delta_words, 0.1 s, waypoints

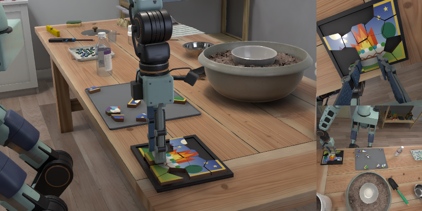R -17 465 916, 0 100 -1, 26 -1 -97, 44. Base. Camera 510, -1 37 93, 100 3 0

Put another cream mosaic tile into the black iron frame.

R left 1 down 6 close 8 B500500500
